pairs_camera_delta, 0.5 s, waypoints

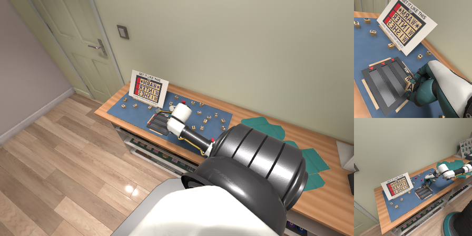R -39 11 819, -21 60 77, -4 -79 61, 9, tips 15 29 124, 16 61 125, 6 44 65, -10 41 57, -21 40 52. Base. Head -47 52. Camera 726, 0 -61 -79

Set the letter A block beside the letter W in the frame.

position x=-27 y=-30 z=+35 rotation rx=+0.0 ry=+17.4 rz=+22.3 grip=-9 thumb thumb_x=+3 thumb_y=+17 thumb_z=-5 index index_x=+2 index_y=-16 index_z=-6 middle middle_x=+0 middle_y=+1 middle_z=-3 ring ring_x=-1 ring_y=+1 ring_z=-1 little little_x=+0 little_y=+1 little_z=-1 | base forward=+0 left=+0 turn_left=+0.0
